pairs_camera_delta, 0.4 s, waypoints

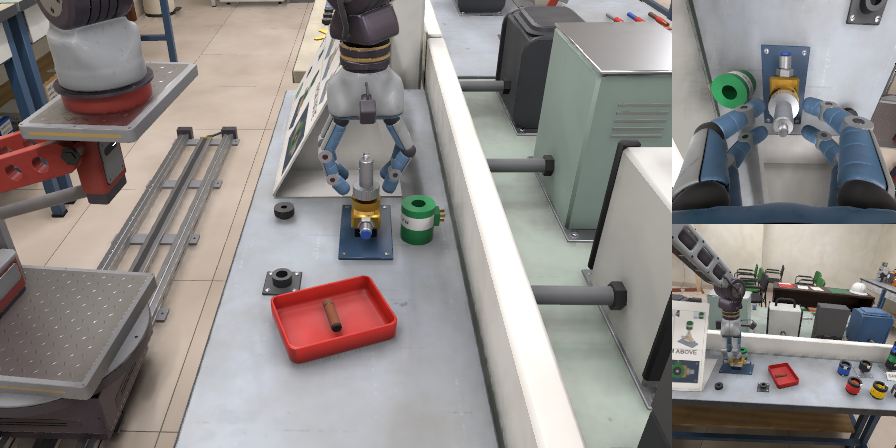R 39 -62 804, 3 84 54, -100 3 0, 41, tips 19 -28 147, 18 29 147, -18 29 147, -18 -28 147. Base. Camera 463, -2 -84 -54

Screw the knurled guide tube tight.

position x=-13 y=+3 z=-3 rotation rx=-1.1 ry=-39.4 rz=-25.5 index index_x=+0 index_y=+0 index_z=+0 middle middle_x=+0 middle_y=+0 middle_z=+0 ring ring_x=+0 ring_y=+0 ring_z=+0 | base forward=+0 left=+0 turn_left=+0.0
